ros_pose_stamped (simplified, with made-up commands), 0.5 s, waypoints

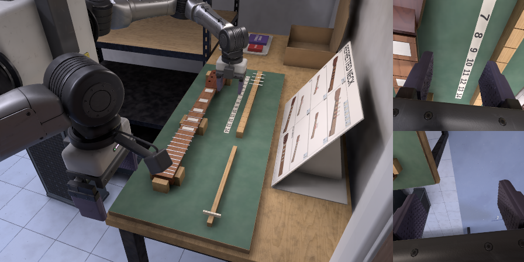R 380 -300 274, 0 0 -100, 0 -100 0, 94. L 445 352 93, 0 0 -100, 100 -3 0, 61. Base. Camera 606 -572 638, -23 75 -62, 96 29 -1
right_pose: {position: {x: 0.3799, y: -0.3003, z: 0.2742}, orientation: {x: -1.000, y: 0.000, z: 0.000, w: 0.000}}
right_gripper: {position: 0.0940}
left_pose: {position: {x: 0.4448, y: 0.3523, z: 0.0925}, orientation: {x: -0.716, y: -0.698, z: 0.003, w: 0.001}}
left_gripper: {position: 0.0612}
base: {forward: 0.0000, left: 0.0000, turn_left: 0.000}

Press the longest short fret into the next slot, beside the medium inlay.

right_pose: {position: {x: 0.3802, y: -0.3005, z: 0.2743}, orientation: {x: -1.000, y: 0.000, z: 0.000, w: 0.000}}
left_pose: {position: {x: 0.5152, y: 0.4737, z: 0.0818}, orientation: {x: -0.716, y: -0.698, z: 0.000, w: 0.001}}
base: {forward: 0.0000, left: -0.0002, turn_left: 0.000}
